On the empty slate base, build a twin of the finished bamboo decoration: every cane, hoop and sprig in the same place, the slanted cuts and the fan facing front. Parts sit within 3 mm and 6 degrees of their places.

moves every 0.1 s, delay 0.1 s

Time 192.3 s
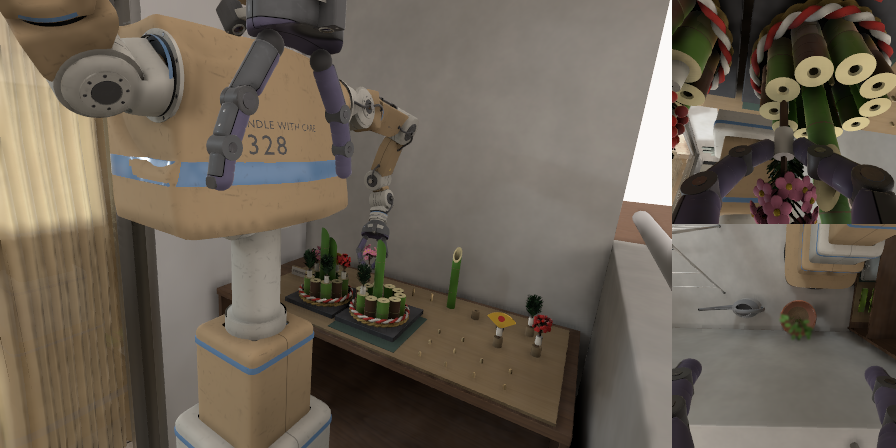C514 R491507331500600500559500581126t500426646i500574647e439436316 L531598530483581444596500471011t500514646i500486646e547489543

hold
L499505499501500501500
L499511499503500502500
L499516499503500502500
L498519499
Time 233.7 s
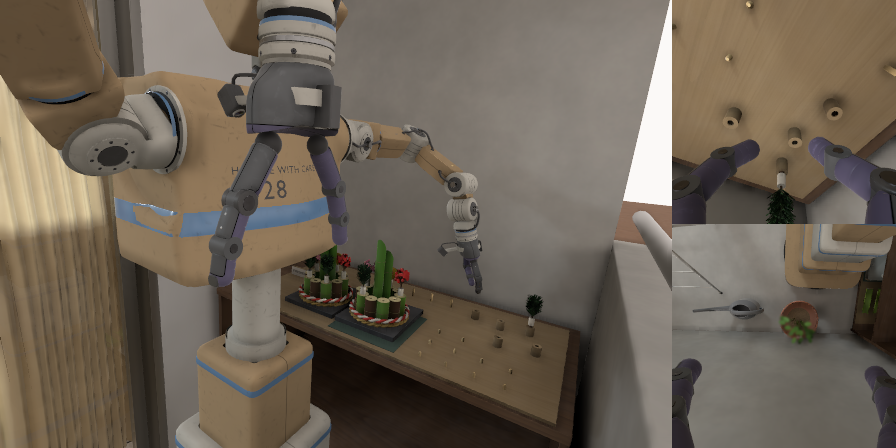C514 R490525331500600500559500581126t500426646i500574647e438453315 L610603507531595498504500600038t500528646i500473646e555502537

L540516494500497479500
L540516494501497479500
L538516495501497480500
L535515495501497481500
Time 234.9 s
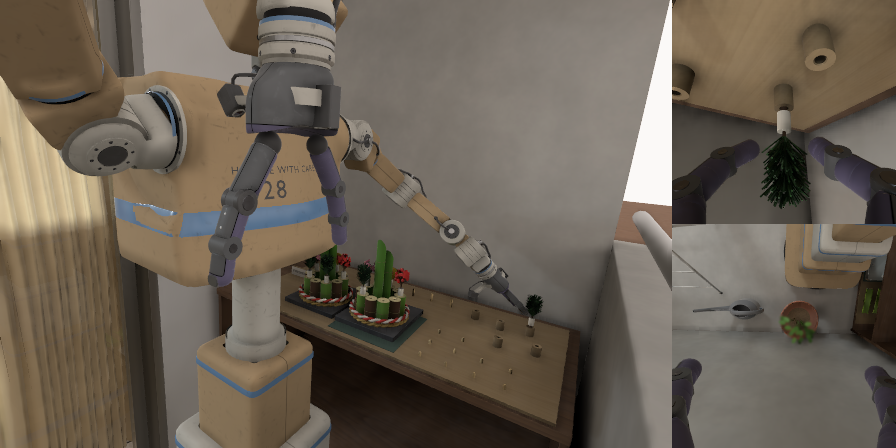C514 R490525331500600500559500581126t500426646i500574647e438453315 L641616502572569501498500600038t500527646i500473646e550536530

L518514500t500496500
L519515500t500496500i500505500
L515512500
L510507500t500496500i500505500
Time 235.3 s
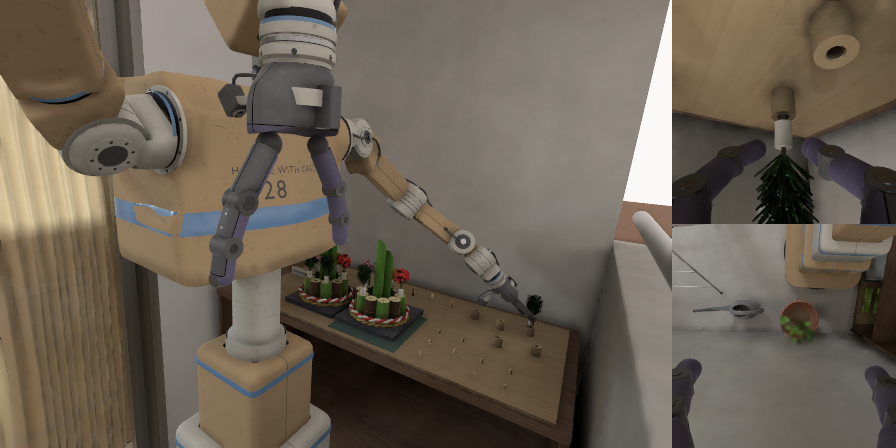C514 R491525331500600500559500581126t500426646i500574647e438453316 L650623502572570501498500600026t500522645i500479646e553543521

L504501500t500496500i500505500
Li500505500
L498498500t500496500i500505500
Li500505500
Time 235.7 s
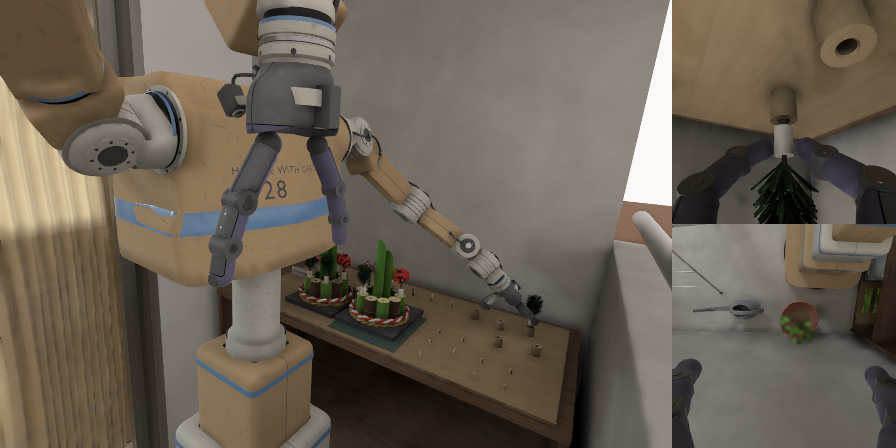C514 R490525331500600500559500581126t500426646i500574647e438453315 L652625502572569501498500600016t500517645i500484646e555545516

Lt500496501i500505500
Lt500499500i500503499
Lt500496498i500508496
Lt500493496i500512494
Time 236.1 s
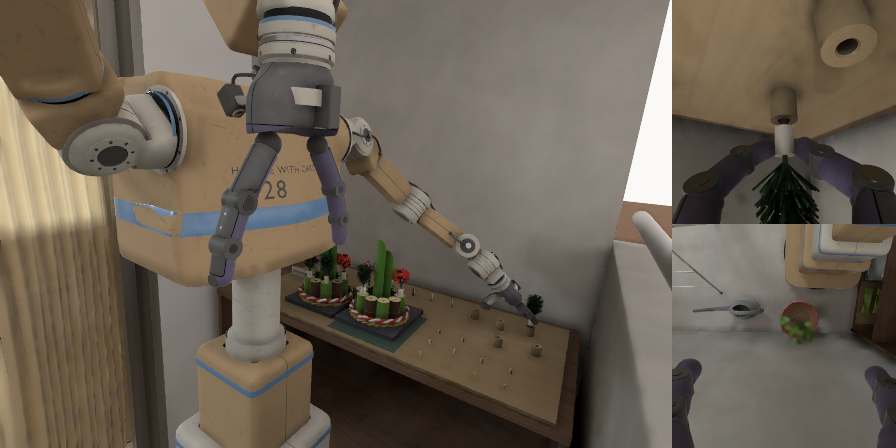C514 R490525331500600500559500581126t500426646i500574647e438453315 L651625502572569501498500600013t500516646i500486647e555545516

Lt500492496
L499497500t500491497i500511496
L499490500
L498483500
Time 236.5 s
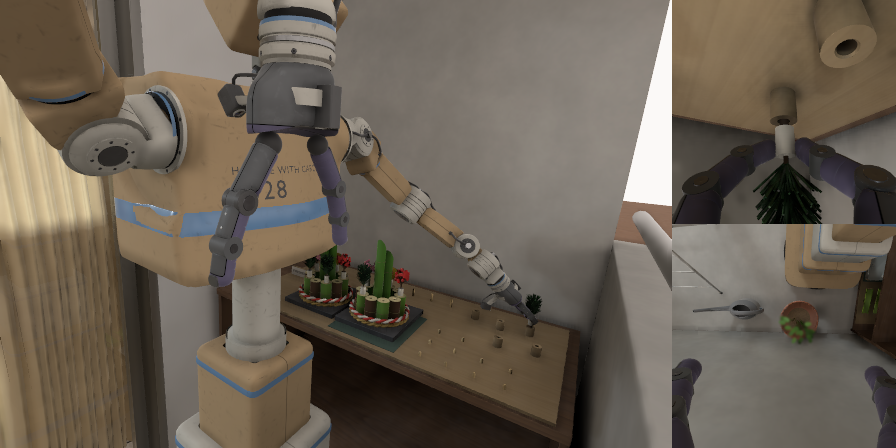C514 R491525331500600500559500581126t500426646i500574647e438453315 L652624502572569501498500600011t500515645i500487646e555544517

L498479500i500512495
L497478500499499500500
L490477503499497500500
L482476507500493500500
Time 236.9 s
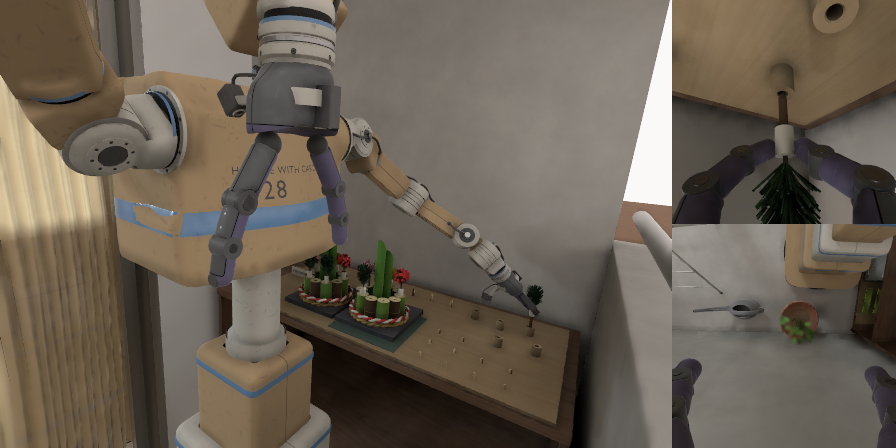C514 R490525331500600500559500581126t500426646i500574647e438453315 L651616503572569502497500600011t500515646i500487646e554541522

L469481512500488500500
L458487516500484500500
L454489518500483500500
L457491517500484500500
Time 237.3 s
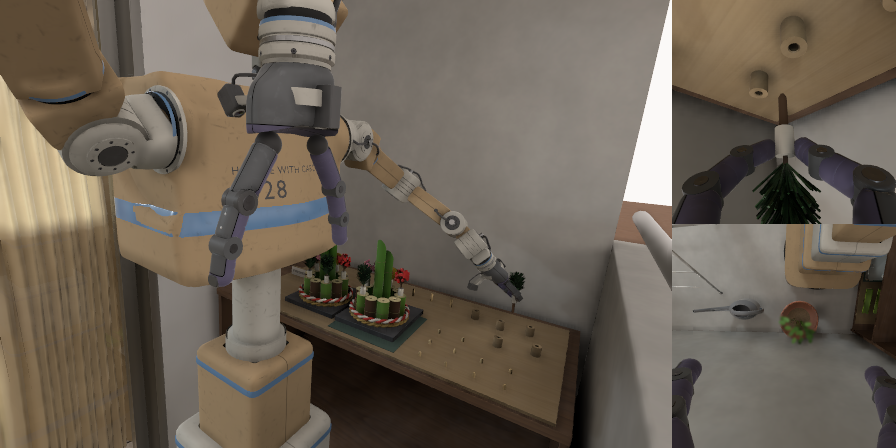C514 R490525331500600500559500581126t500426646i500574647e438453315 L637609509570569515478500598011t500515646i500487646e550533532

L466493514500487500500
L476494510500490500500
L487496506501494500500
hold
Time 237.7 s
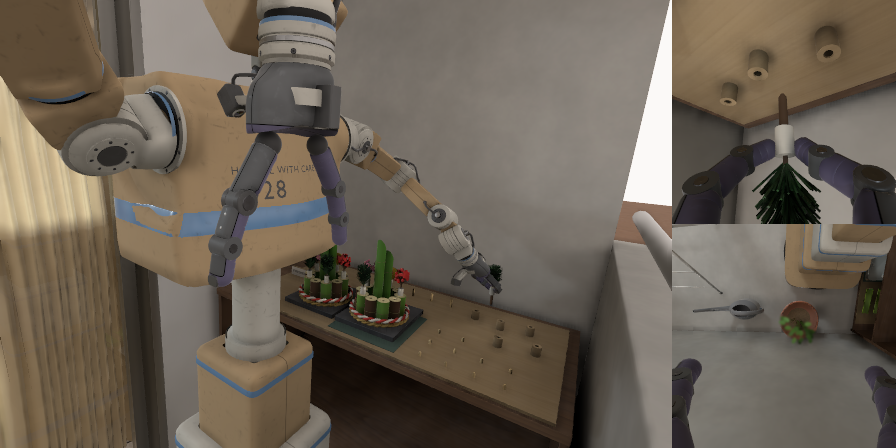C514 R490525331500600500559500581126t500426646i500574647e439453316 L624607515567569527462500592011t500515646i500487646e547526538

hold
L498498500
L498498500
hold
B499494500
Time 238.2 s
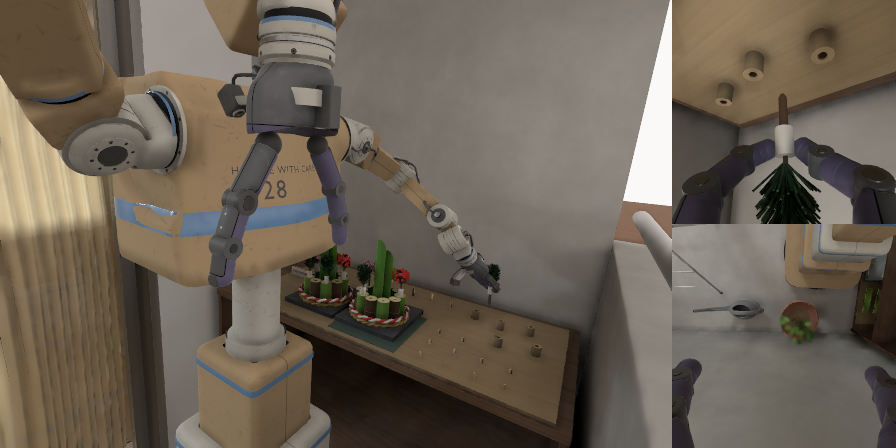C514 R490525331500600500559500581126t500426646i500574647e438453315 L624607515567569528461500592011t500515646i500487646e547526538

B495483500
B492472500
B490462500
B487453500
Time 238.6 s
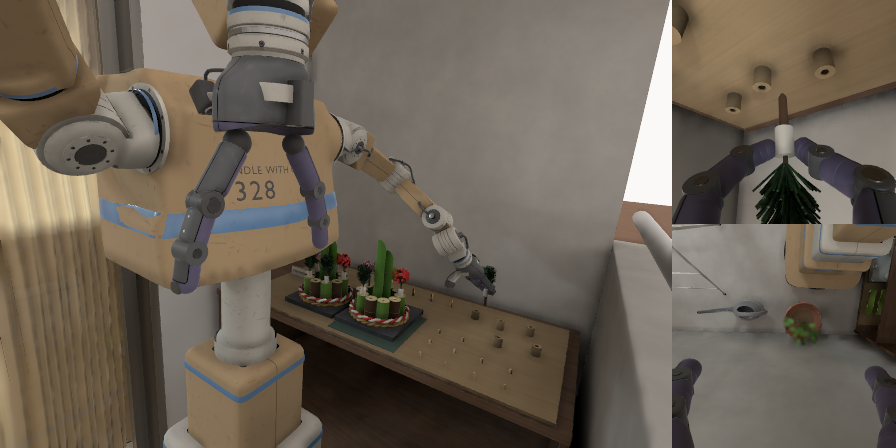C514 R484525325500600500559500581126t500426646i500574647e432454311 L617607510567569528461500592011t500515646i500487646e542526534

B485447500
B484445500
B484444501
B486449500
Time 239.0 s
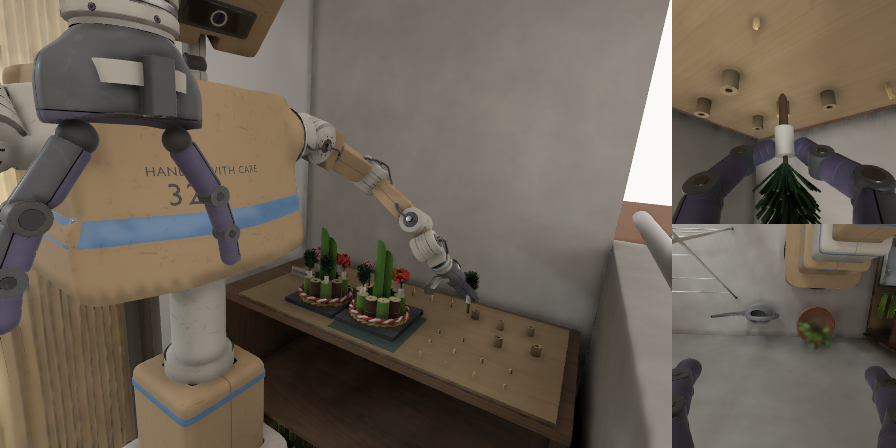C514 R462525308500600500559500581126t500426646i500574647e410453293 L595607493567569528461500592011t500515646i500487646e519526516

B487453500
B489461500
B492472500
B495483500
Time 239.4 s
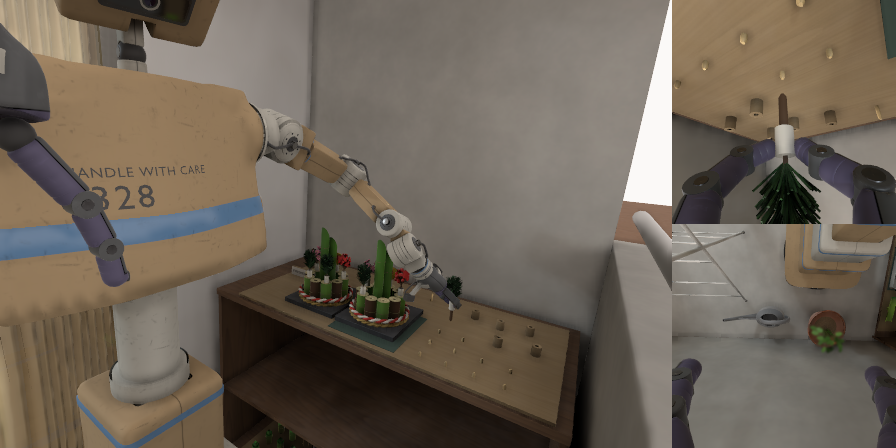C514 R449525297500600500559500581126t500426646i500574647e399453284 L582606482567569528461500592011t500515646i500487646e507526507

L501501502499500500500
hold
L500500502
hold
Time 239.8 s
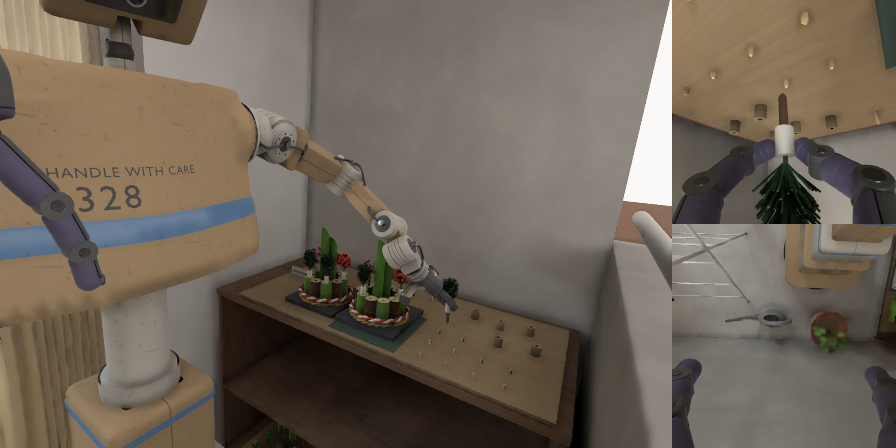C514 R448525296500600500559500581126t500426646i500574647e396453281 L581607481567569528461500592011t500515646i500487646e504526504

hold
hold
hold
hold
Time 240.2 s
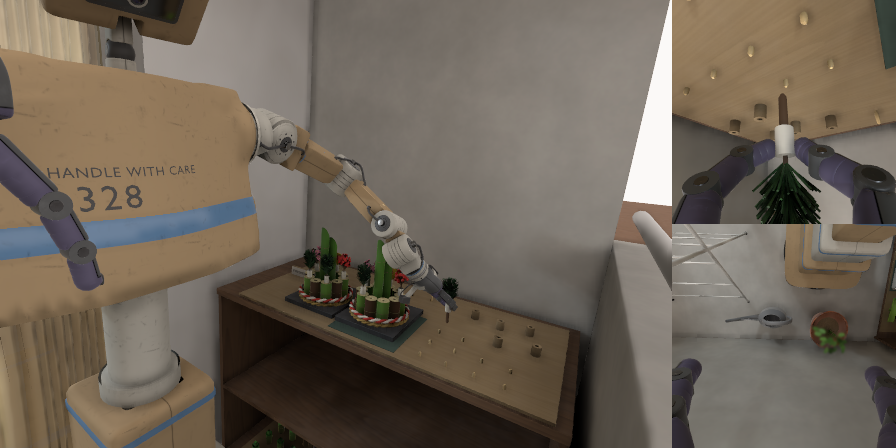C514 R447525296500600500559500581126t500426646i500574647e395453281 L580607481567569528461500592011t500515646i500487646e504526504

hold
Li500511496
L494497499500499500500
L483496499500496500500
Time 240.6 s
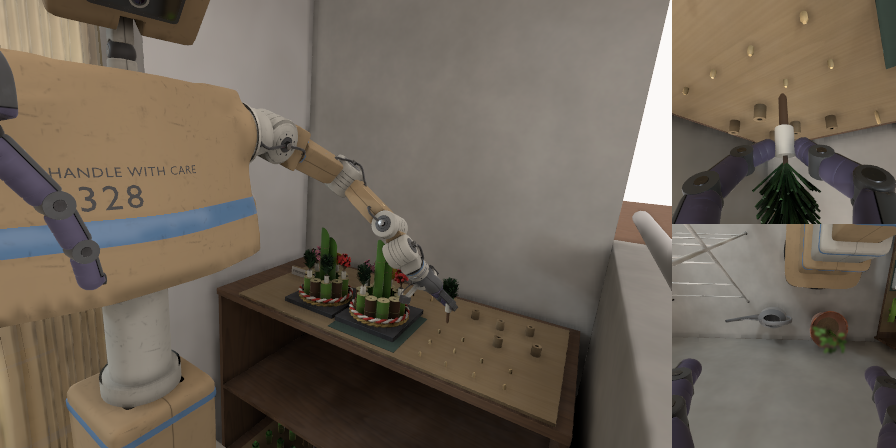C514 R448525297500600500559500581126t500426646i500574647e396453281 L580607481566569528461500592011t500515646i500487646e504526504

L471495498500493500500
L458494497500490500500
L451493497500487500500
L452491499500485500500
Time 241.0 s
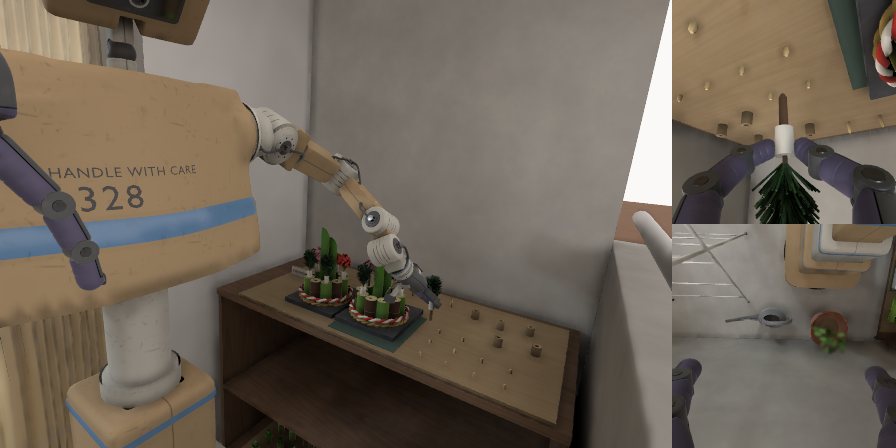C514 R448525296500600500559500581126t500426646i500574647e396453281 L566605481563570535451501587011t500515646i500487646e501525506

L460489507501483500500
L478489519502481500500
L493490527501480500500
L501490532501481500500
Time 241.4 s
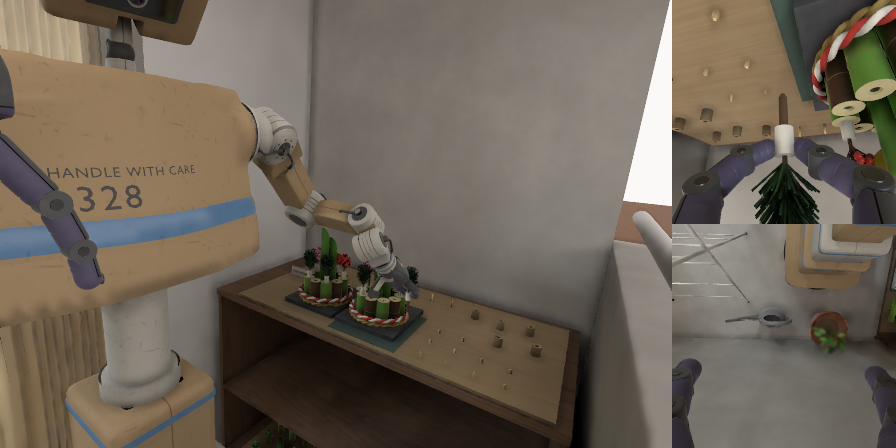C514 R447525296500600500559500581126t500426646i500574647e396453281 L554601488550570551428501570011t500515646i500487646e477553498

L494491532501484500500
L474495524501490500500
L460497516
L463497509
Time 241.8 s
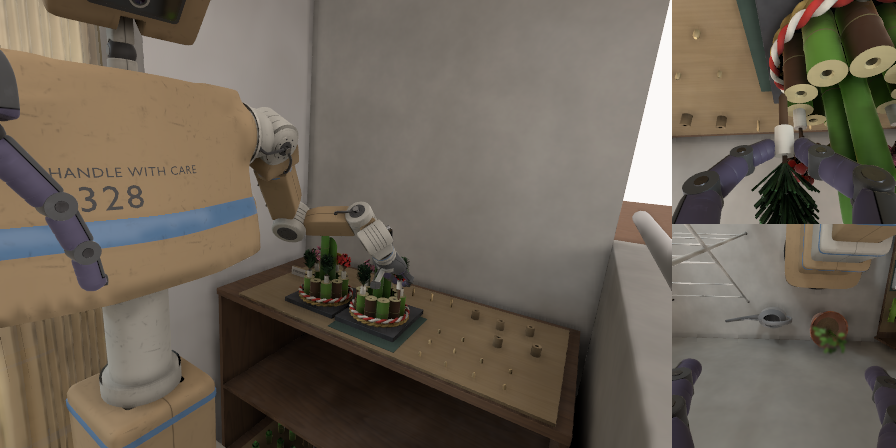C514 R448525296500600500559500581126t500426646i500574647e396453281 L547599499541570558418500558011t500515646i500487646e471557495

L476498505
L489499502
hold
hold
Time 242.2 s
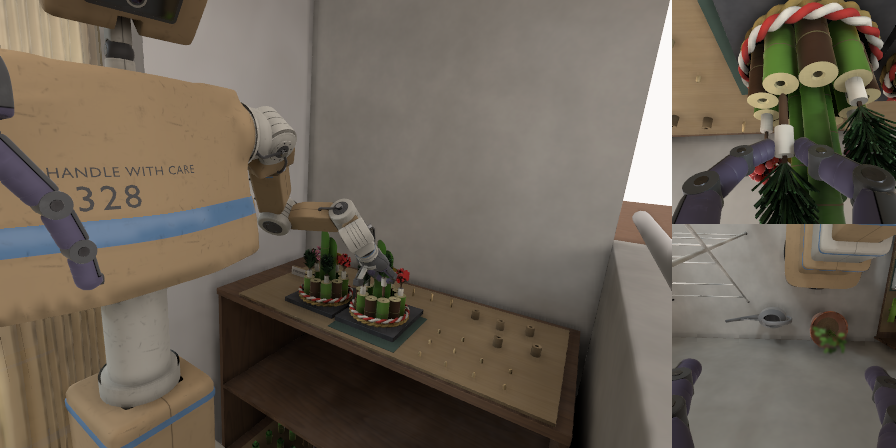C514 R447525296500600500559500581126t500426646i500574647e396453281 L539598501542569559418500558011t500515646i500487646e461554499

hold
hold
L500502501499499501500
L502505502497499503500
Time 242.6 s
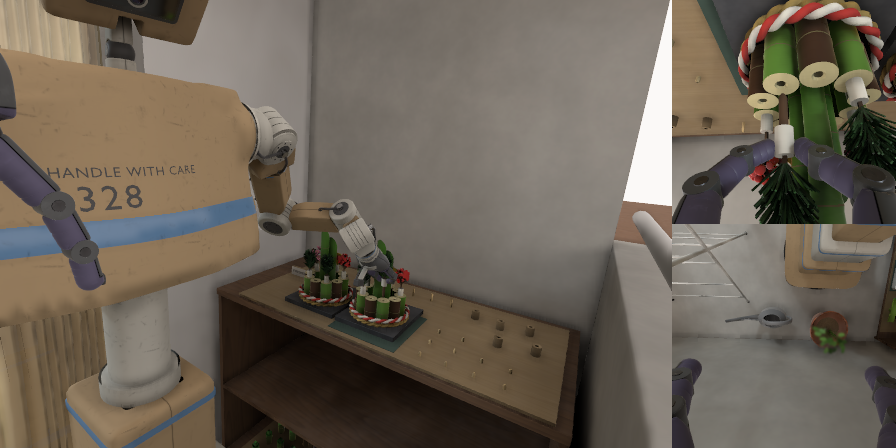C514 R447525296500600500559500581126t500426646i500574647e396453281 L539599501541570559418500557011t500515646i500487646e461554499

L502507501
L500509500
L499511500
L498513500
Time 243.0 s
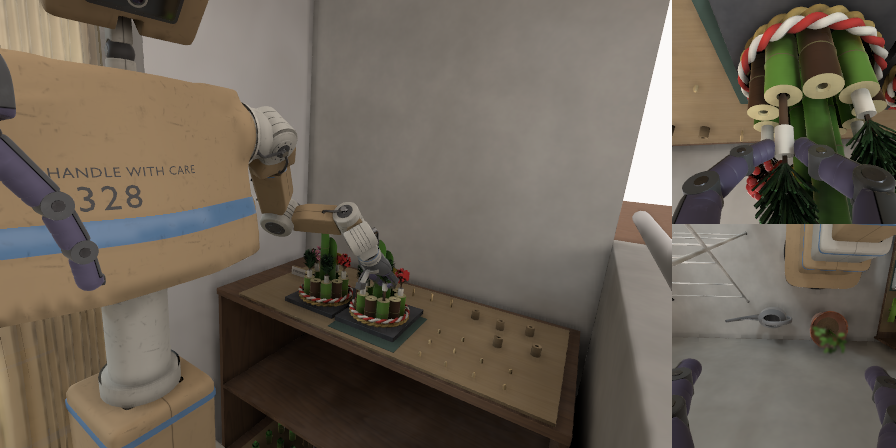C514 R447525296500600500559500581126t500426646i500574647e396453281 L540603501539572558418499557011t500515646i500487646e463555498

L498515500
L499516500
L499510500
hold
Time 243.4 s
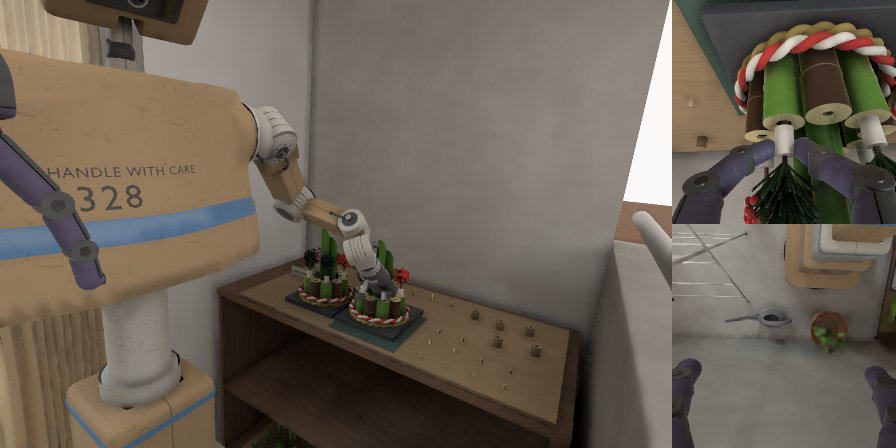C514 R448525296500600500559500581126t500426646i500574647e396453281 L540610501539572558418499557011t500515646i500487646e471546506

L498499500
hold
Lt500494497i500509497
Lt500498499i500503499
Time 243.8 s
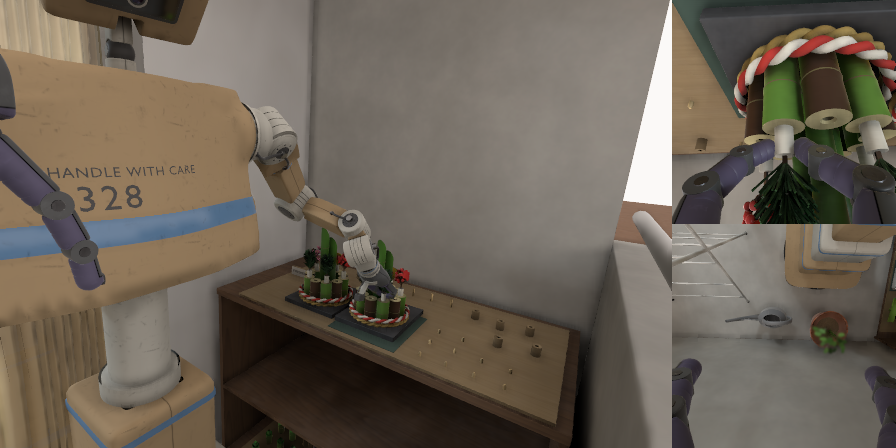C514 R447525296500600500559500581126t500426646i500574647e396453281 L540610501539572557418499557011t500515646i500487646e472545506

Lt500501500i500499500
Lt500503500i500497500
Lt500505500i500495500
Lt500513500i500486500
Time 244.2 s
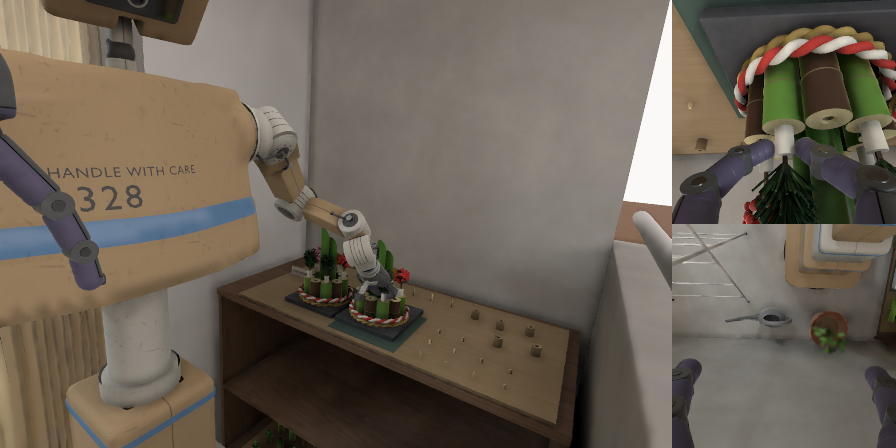C514 R447525296500600500559500581126t500426646i500574647e396453281 L540610501539572557418499557016t500517646i500485647e472545506

Lt500510500i500488500
Li500492500
Lt500501500
hold
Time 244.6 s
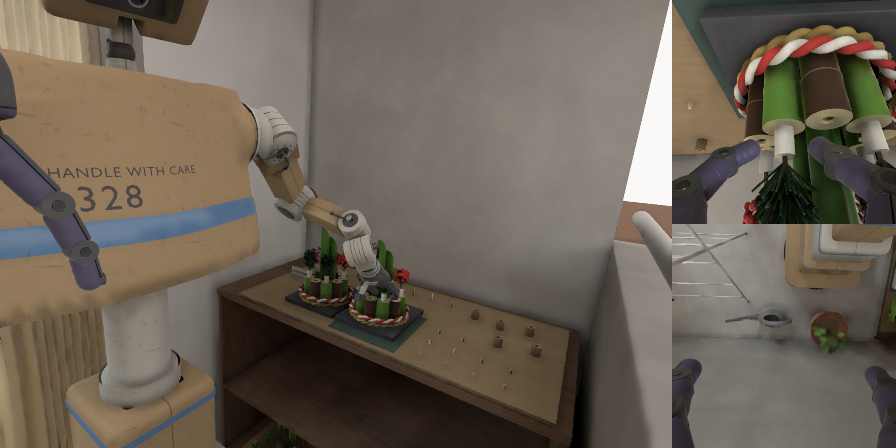C514 R448525296500600500559500581126t500426646i500574647e396453281 L540610501539572557418499557038t500528646i500473647e472545506

L498497498
L494492493
L490485487
L488478482
L490472483
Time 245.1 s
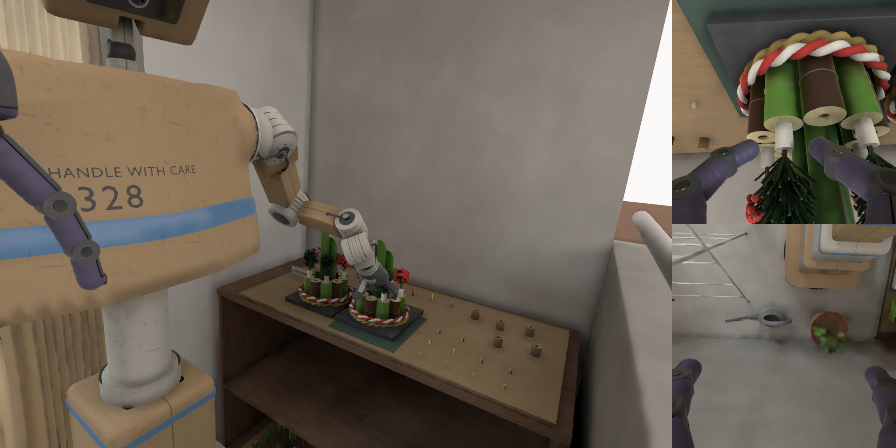C514 R448525297500600500559500581126t500426646i500574647e396453281 L538607498539572557418499557038t500528646i500473647e466550502

L500464492
L511458504
L516457510
L516459512
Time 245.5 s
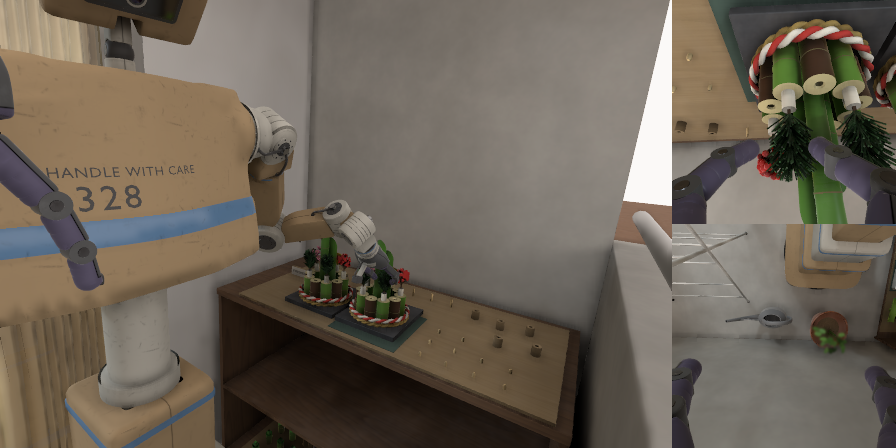C514 R447525296500600500559500581126t500426646i500574647e396453281 L538593495539573557418499557038t500528646i500473647e458564485

L513467510
L508477507501500499500
L504486504
hold
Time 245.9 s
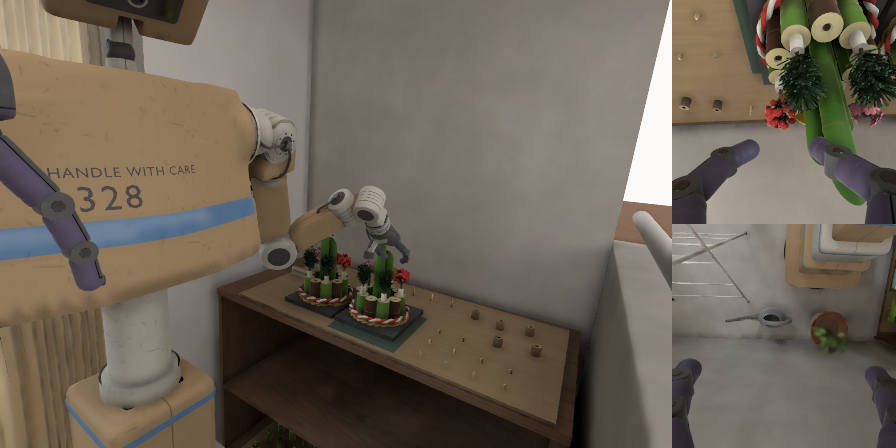C514 R448525296500600500559500581126t500426646i500574647e396453281 L544580499539573557418499557039t500528646i500473647e465570475

hold
hold
R499497500 L499497500e500497503
R499492500e501494500 L499492500e499491506
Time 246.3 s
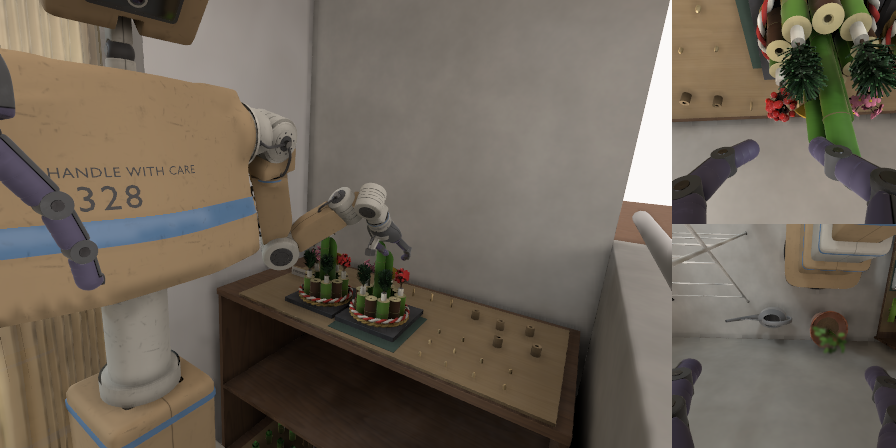C514 R447525296500600500559500581126t500426646i500574647e396453281 L544579499539572557418499557039t500528646i500473647e466569475

R498486500e501487500 L499485501e498483508
R498480500e500481500 L498479501e499478507
R498473500e500477502 L498473500e501477505
R499474500e501477502 L499473500e502478503
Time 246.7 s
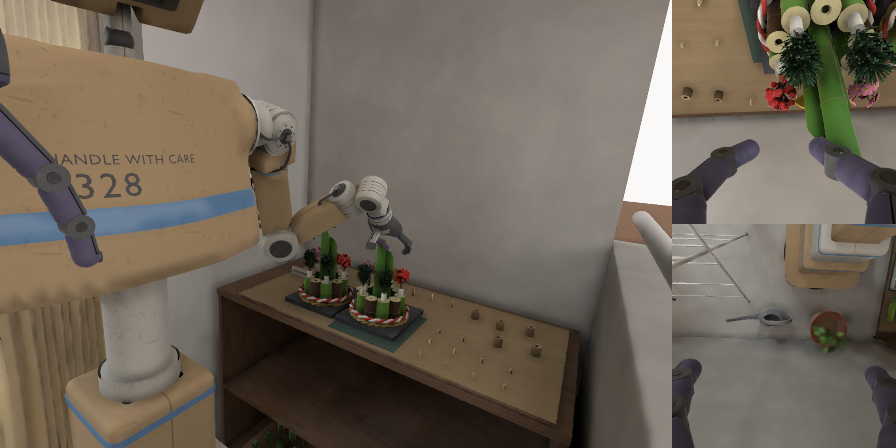C514 R447519296500600500559500581126t500426646i500574647e396448282 L544573499539572557418499557039t500528646i500473647e466564477

R499476501e501478502 L499475500e501478503
R499477501e501479501 L499477500e500477504
R498478500e501480500 L499478500e500477504
R498480500e501480500 L499479500e499477504
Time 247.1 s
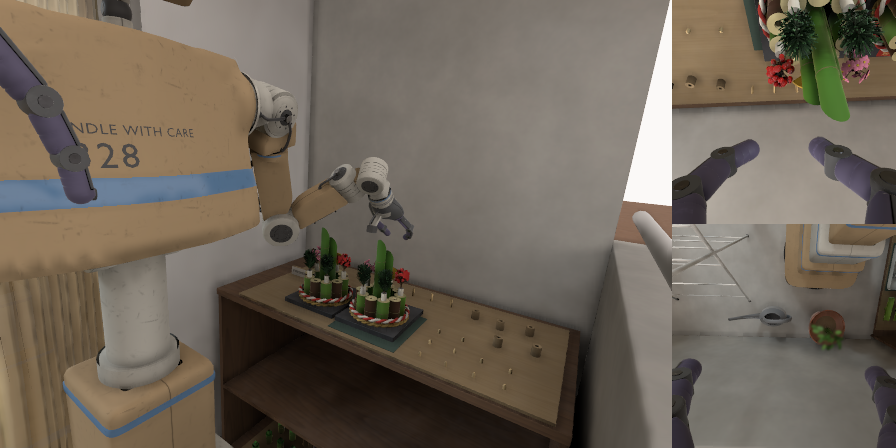C514 R448509296500600500559500581126t500426646i500574647e396438282 L544563499539572557418499557039t500528646i500473647e466554479

R498479500e501479500 L499478500e499477504
R499478500e501479500 L499478500e499477504
R499477500e501478500 L499477500e500476504
R498478500e501479500 L498478500e499476505
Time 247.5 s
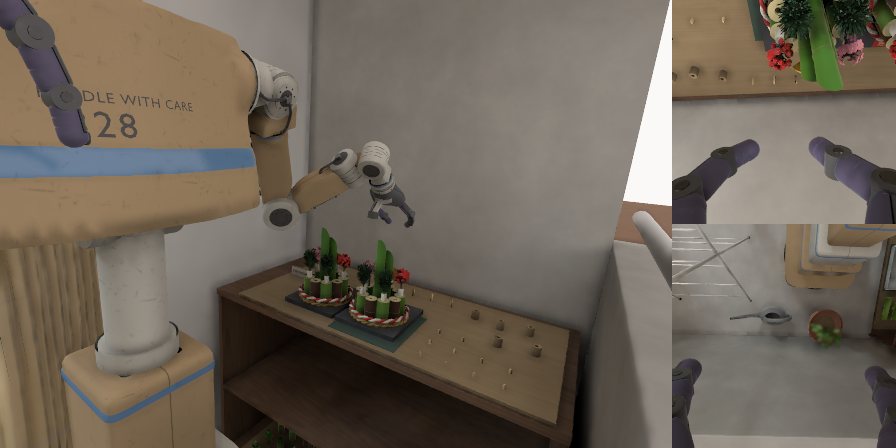C514 R447500296500600500559500581126t500426646i500574647e396429282 L544554499539572557418499557039t500528646i500473647e466544480

R498482500e501481499 L498481501e497476507
R498489500e501486498 L498488501e497479508
Re501494498 L499495500e498489505
Le500497502
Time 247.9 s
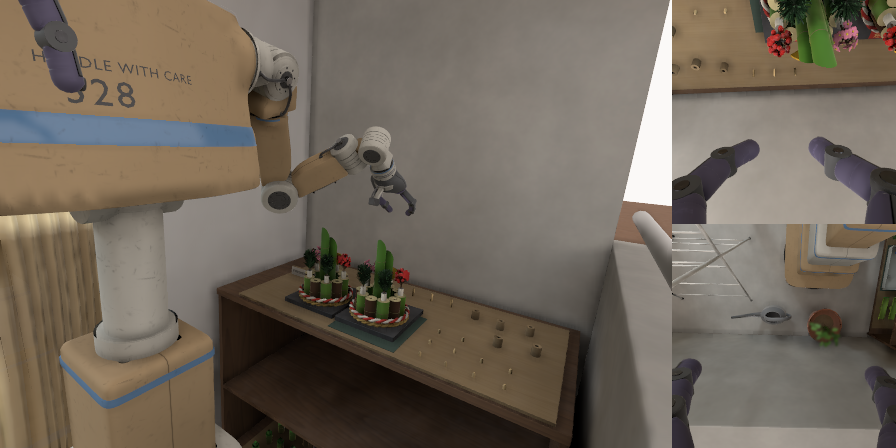C514 R447493296500600500558500581126t500426646i500574647e396421282 L544547499539572557418499557039t500528646i500473647e464534483

hold
hold
hold
hold
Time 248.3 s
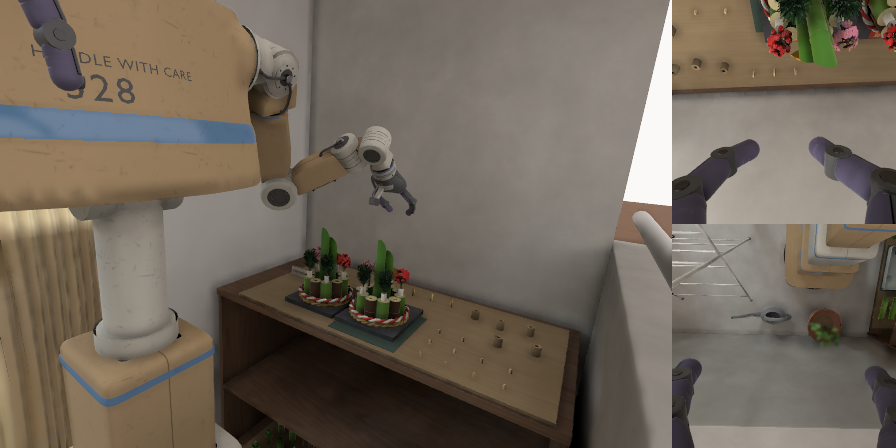C514 R447493296500600500559500581126t500426646i500574647e396421281 L545547499539572557418499557039t500528646i500473647e464533483

hold
hold
hold
hold
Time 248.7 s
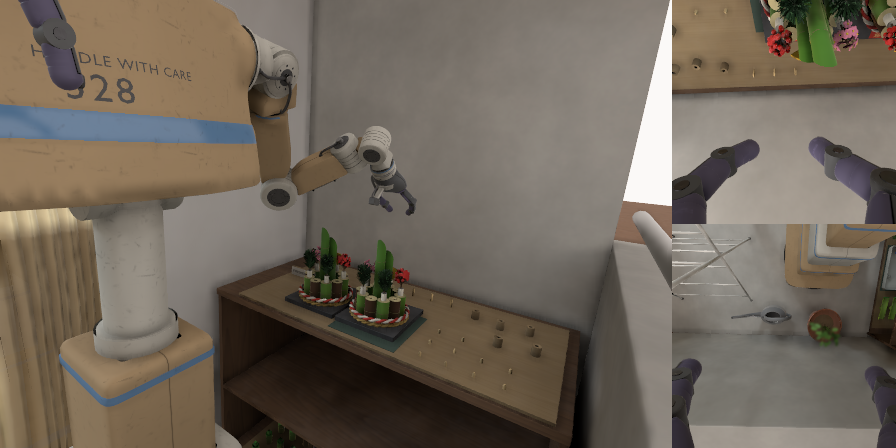C514 R447493296500600500559500581126t500426646i500574647e396421281 L544547499539572557418499557039t500528646i500473647e464533483

hold
hold
hold
hold
